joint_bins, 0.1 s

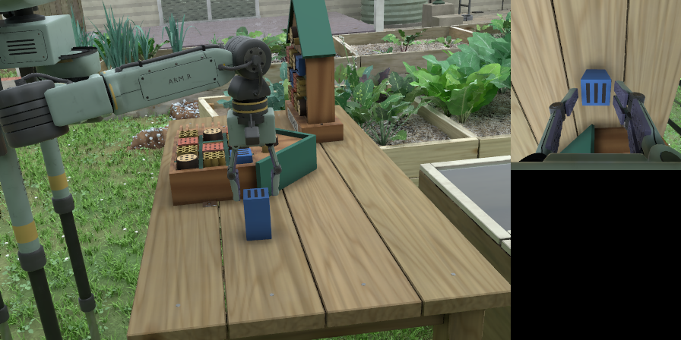R joints 92 99 -80 110 102 -96 -67, 596 -271 101, 0 0 -100, -100 7 0, 60. Torso joints 619. Base. Camera 539 -1194 505, 6 93 -37, 99 -9 -7

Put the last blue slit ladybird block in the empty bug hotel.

128 128 128 128 128 128 128 42 128 128 128 128
